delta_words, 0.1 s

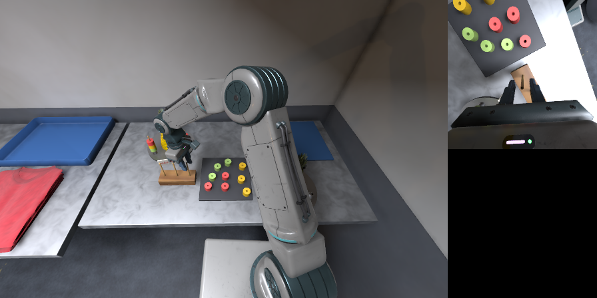R -154 599 447, 13 99 -5, -37 0 -93, 30. Base. Camera 715, 0 75 67, 100 0 0

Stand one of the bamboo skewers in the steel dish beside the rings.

R away 1 tipaway 0 close 30 B500500500
